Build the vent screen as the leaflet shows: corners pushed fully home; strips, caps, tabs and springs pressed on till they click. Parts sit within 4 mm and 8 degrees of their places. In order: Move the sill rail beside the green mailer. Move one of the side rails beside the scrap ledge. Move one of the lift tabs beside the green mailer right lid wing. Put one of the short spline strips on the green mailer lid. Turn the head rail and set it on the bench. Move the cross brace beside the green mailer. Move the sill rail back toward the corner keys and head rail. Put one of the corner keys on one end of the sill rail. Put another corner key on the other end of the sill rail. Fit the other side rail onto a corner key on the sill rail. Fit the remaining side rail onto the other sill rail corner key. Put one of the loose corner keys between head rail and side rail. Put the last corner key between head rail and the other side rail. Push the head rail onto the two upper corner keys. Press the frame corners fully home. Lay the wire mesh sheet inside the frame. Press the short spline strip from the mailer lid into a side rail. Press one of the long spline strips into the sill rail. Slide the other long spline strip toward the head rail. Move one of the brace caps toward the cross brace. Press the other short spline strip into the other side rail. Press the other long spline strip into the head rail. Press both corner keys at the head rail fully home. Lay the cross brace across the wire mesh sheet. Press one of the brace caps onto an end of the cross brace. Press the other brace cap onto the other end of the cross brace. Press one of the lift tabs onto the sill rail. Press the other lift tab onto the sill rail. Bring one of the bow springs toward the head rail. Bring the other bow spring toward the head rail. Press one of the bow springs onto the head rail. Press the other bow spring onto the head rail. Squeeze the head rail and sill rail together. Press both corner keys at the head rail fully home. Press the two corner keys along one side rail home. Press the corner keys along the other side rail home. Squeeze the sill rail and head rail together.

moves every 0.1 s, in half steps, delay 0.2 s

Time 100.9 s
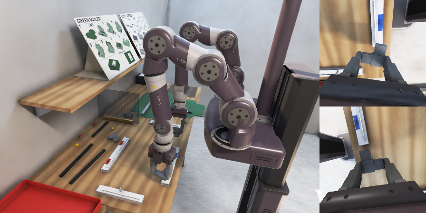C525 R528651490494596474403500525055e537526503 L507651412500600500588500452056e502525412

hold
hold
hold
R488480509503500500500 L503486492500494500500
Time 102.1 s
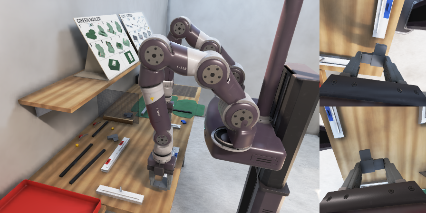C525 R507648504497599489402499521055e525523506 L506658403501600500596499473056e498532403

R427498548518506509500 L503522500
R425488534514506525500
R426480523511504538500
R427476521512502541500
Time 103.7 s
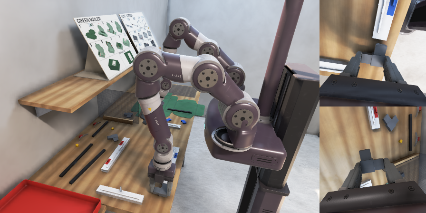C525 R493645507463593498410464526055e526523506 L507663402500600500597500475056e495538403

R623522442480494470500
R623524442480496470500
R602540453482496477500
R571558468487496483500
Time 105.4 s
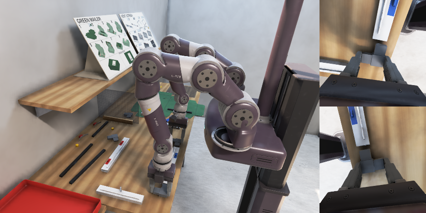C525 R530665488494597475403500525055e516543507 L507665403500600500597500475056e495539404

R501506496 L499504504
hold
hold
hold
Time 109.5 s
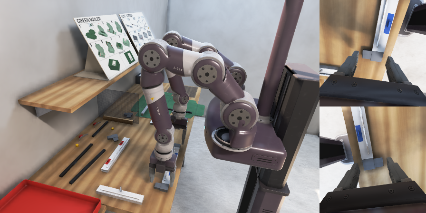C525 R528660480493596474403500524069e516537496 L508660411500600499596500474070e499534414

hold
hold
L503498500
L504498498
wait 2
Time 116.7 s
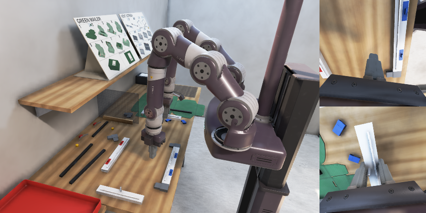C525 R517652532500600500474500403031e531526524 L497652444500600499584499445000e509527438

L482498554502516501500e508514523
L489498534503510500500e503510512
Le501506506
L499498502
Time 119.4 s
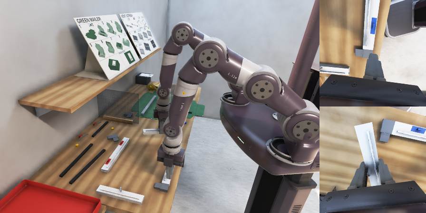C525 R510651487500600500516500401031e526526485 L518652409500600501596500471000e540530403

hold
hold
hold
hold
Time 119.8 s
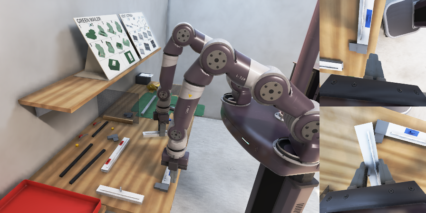C525 R509652486500600500517500402031e526526484 L519653407500600500596500473000e542530401

R505494496500498500500 L506500499
R498480489500490500500 L506514499
R491468478500478500500 L504530501
R483474463500458500500 L506534502
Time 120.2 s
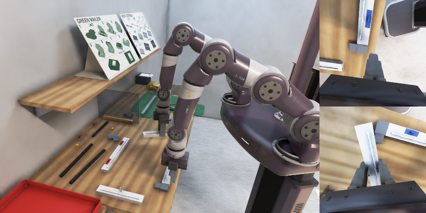C525 R509650485500600500520500402031e527525483 L519654407500600500596500473000e541531401

R478490449500442500500 L506528502
R474498441500432500500 L506516499
R472500440499432502500
R472502440499432502500
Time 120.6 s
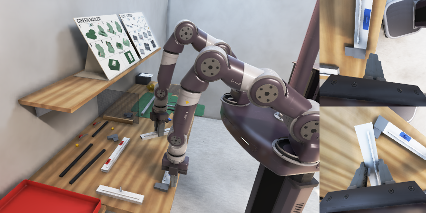C525 R505648476501600500555500416031e527524476 L520660408500600500596500473000e539536403

R474502441499432502500 L503498500499500502500
R474502441500432500500
R474504441500432500500
R474504441499432502500
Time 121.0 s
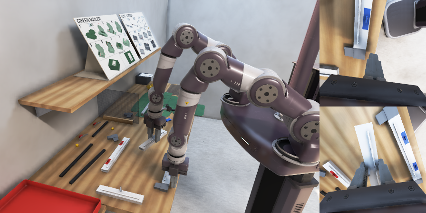C525 R499649464501600500588500452031e526527467 L520660408500600500596500473000e539536403

R474502441499432502500
R472500440499432502500
R474502441499432502500
R476504442499434502500
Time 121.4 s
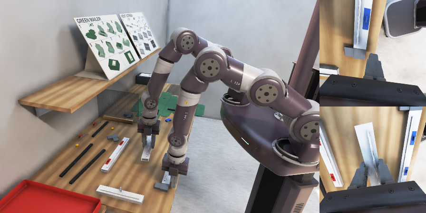C525 R493650452500600500600500500031e525531460 L520660408500600500596500473000e539536403

R473502443499434502500
R473502443500432500500
R474502441502430501500
R474502441500432503500
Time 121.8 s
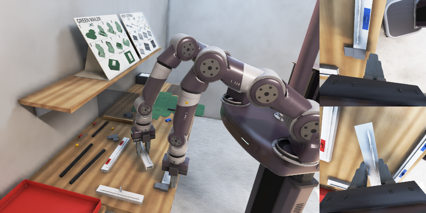C525 R487651440501600500588499547031e524536453 L520660408500600500596500473000e539536403

R474502441499432502500
R473506443499432502500
R474512444499434502500
R477530453499446502500
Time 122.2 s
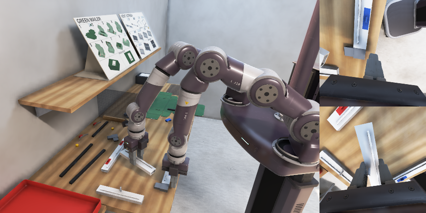C525 R481652428500600501555499583031e524542446 L520660408500600500596500473000e539536403

R485550467499460502500
R493556482499478502500
R499548494
R503528500
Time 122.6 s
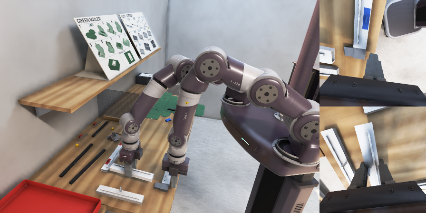C525 R477662420500600501527499596031e522554442 L520660408500600500596500473000e539536403

R502510501
hold
R502498501500500500500
hold
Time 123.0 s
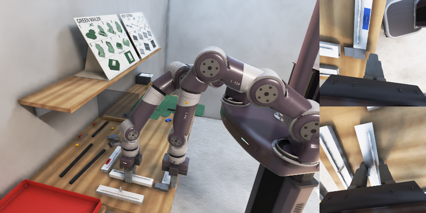C525 R477665420500600500527500596031e521558441 L520660408500600500596500473000e539536403

hold
L500498500
hold
L502498501
L502498501
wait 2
R504500498500498500500 L500514503
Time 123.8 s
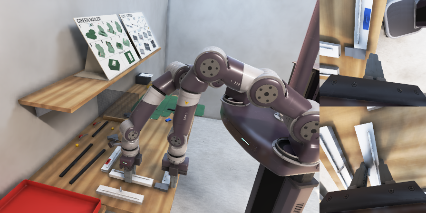C525 R477665420500600500527500596031e521558442 L520660408500600500596500473000e539536403

R508504496 L499530504500498500500
R509508494500496500500 L500528503500496500500
R506510495 L502516501
R506508495500496500500 L502506501
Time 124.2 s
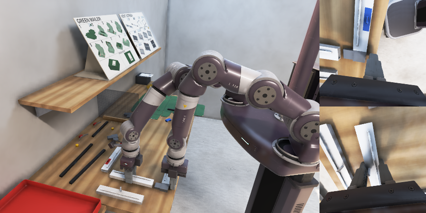C525 R478666419500600500526500597031e522558441 L519664408500600500597500475000e538540404

R507504498
R506502499
hold
hold
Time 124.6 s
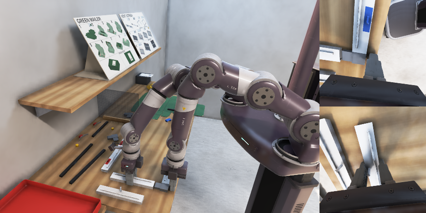C525 R478667418501600500524500597031e522560440 L519665409500600500597500475000e537541404

hold
R506498499 L497498500
R510496497 L496498502
R512496497500500500500 L496498502
R512496497 L496498502
R512498497500500497500
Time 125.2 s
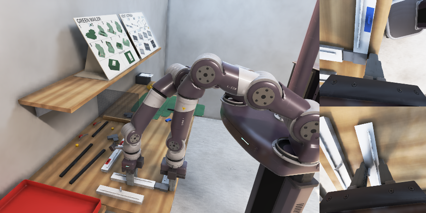C525 R479667418500600500524500597031e522559440 L519665409500600500597500475000e537541404

R514498498
R518498496
R516496495
R514498498
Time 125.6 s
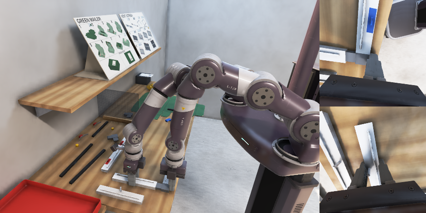C525 R482667418501600500524500597031e523557439 L518665409500600500597500475000e537541404

R514498498
R512498497
R514498498
R514498498 L500498500
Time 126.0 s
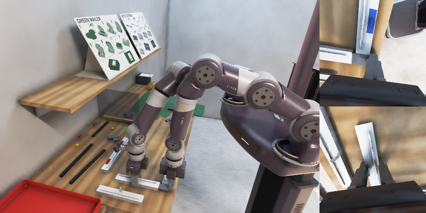C525 R484667417501600500524500597031e523556438 L518665409500600500597500475000e537541404

R514498498500500497500 L496498502
R514498498498500496500 L493500502
R517498497 L486498505
R520500497 L484500505
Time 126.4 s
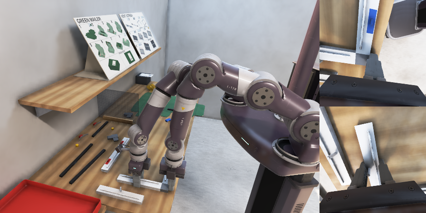C525 R486667416501600500524500597031e524555438 L518665409501600500597499475000e537542404

hold
hold
R516502499500502493500 L486500505
R513500500501502496500 L490500503
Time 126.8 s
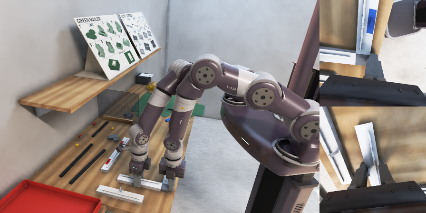C525 R486667416499600500523500597031e524555438 L518665409503600499597497475000e537542404

R512498501 L493500502
R509498502501502498514 L499496502
L504486501
R503494500 L512474497
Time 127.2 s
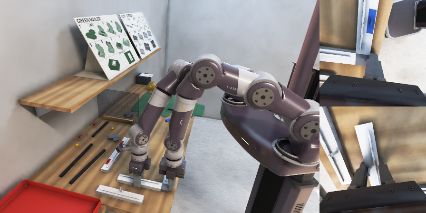C525 R486667416499600500523500597032e524555437 L518665409501600499597499475000e537541404

R502474501 L511468498
R502454501 L508470499
R502448501 L506480499
R503458500
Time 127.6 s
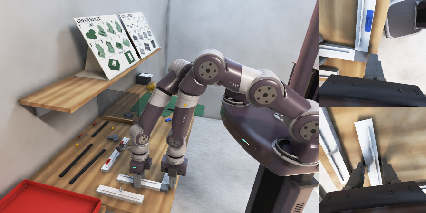C525 R486664416500600500524500597045e525551438 L519660409500600500597500475000e540536403

R503476500
hold
hold
R503480500 L503478485500504500540
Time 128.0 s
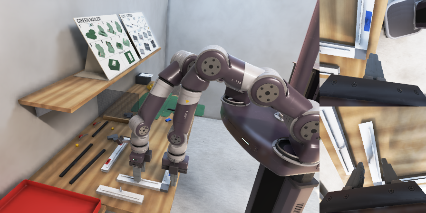C525 R487657416501600500524499597045e526546438 L520659409500600500597500475000e540535403

R504466501 L509460464500510500540
R503470500 L516466427500518500540
L520484395500526500520
R501498498 L520496378500528500500
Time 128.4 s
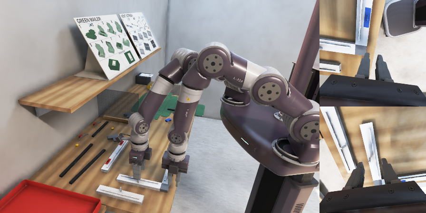C525 R487653416501600500524500597045e527543439 L520654404500600500595500470043e541530397

L520498375500530500500
L522498377498530499500
L524498376498530499500
L524500376498530499500
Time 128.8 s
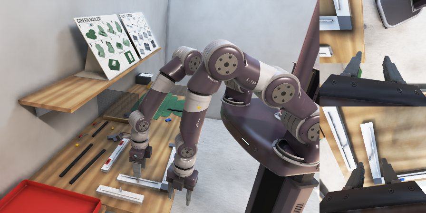C525 R487653416501600500524499597045e527543439 L524653379499600501587501451054e542528377

L523498375500530500500
L523498375500530500500
L523500378498530499500
L520500388498528499500
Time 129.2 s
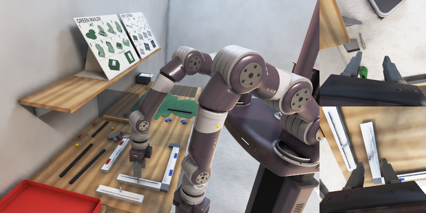C525 R487652416501600500524499597045e527543439 L529653353500600501575501434054e547528357

L517498403497524500500
L513498425497518500500
L510498446497514500500
L505498469
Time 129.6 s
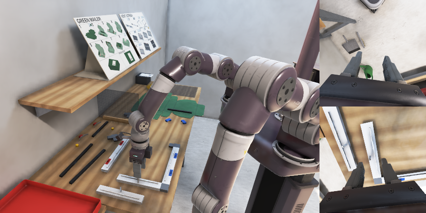C525 R487652416501600501524499597045e527543439 L533653329500600501560501420054e553530343

hold
hold
hold
hold
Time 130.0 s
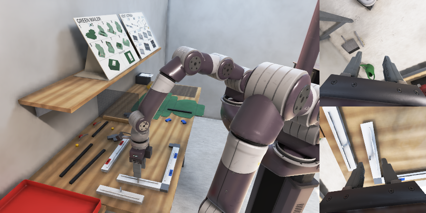C525 R487652416501600501524499597045e527543439 L533653325500600500558500418054e554531341

hold
R502498504 L502498504
hold
hold
hold
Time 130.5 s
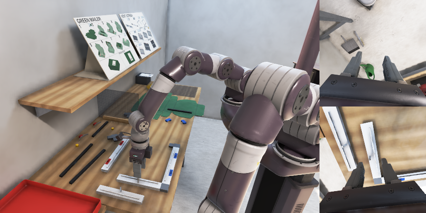C525 R487652416501600501524499597045e527543439 L533653325500600500558500418054e554531341

B500501498
B501502491
B502505480
L500498503 B504507468
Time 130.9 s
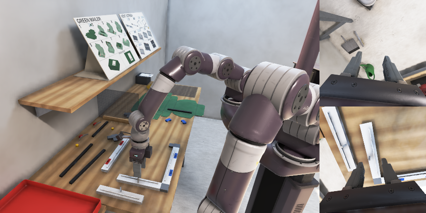C525 R487652417501600501525499597045e527543440 L532653326500600500557500418054e553531341

B505510458
B506512449
B507514440
B508516432
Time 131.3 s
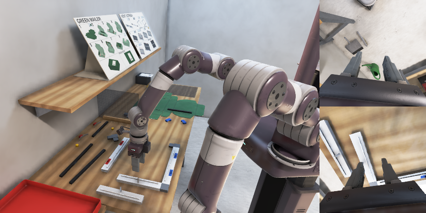C525 R484652428501600500535499594045e527543445 L519653332500600500547500412054e542531345

B509518427
B510519422
B511519418
B511519417
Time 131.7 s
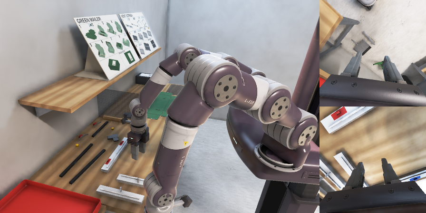C525 R484652447501600500554499584045e529543456 L498653346500600500528500404054e523531355

B510519417
B510519418
B510518421
B509517425
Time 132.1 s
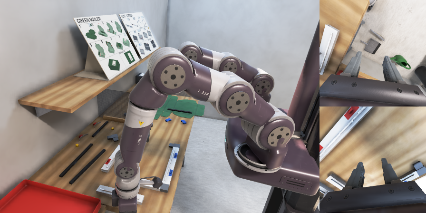C525 R487652470501600500572499569045e534543467 L477653368500600500504500400054e504531371

B508516431
B507515439
B507513447
B506511456
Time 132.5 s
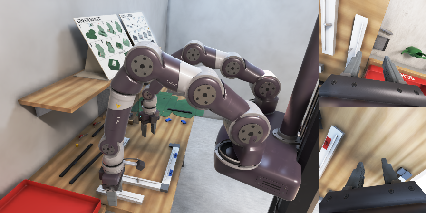C525 R495652487501600500585499553045e540543476 L465653390500600500484500401054e491531387

B504508466
B502505477
B501503487
hold
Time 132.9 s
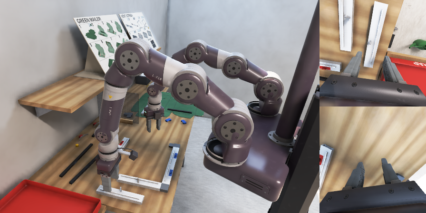C525 R500652496501600500590499543045e544543480 L460653403500600500474500404054e486531397

hold
hold
hold
L503498500
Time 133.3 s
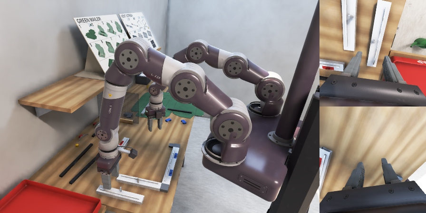C525 R501652496501600500590499543045e544543480 L460653403500600500473500404054e485531397

L509498492
L513498485500498500500
L511498488
hold
hold
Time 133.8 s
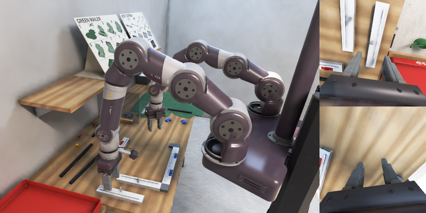C525 R501652496501600500590499543045e544543480 L461653401500600500474500403054e485531396

hold
L506526499
L510554497
L512560497
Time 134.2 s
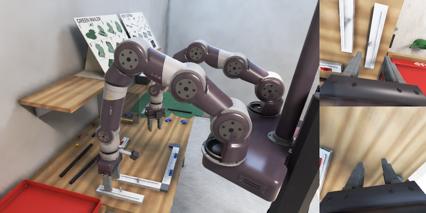C525 R501652496501600500590499543045e544543480 L461655401500600500474500403054e484532396

L510548497
L507526498
hold
hold
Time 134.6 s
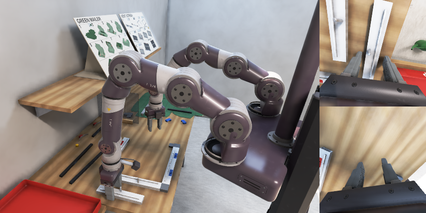C525 R500652496501600500590499543045e544543480 L462665400500600500474500403054e481541397

L504498501500500500460
L503498500500500500460
L502498501500500500460
L502498501500500500490
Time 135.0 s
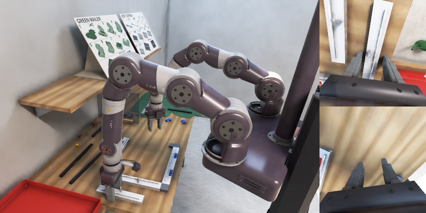C525 R501652496501600500590499543045e544543480 L463665400500600500474500403031e481541397

L503498500500500500490
L503498500499500502490
hold
hold
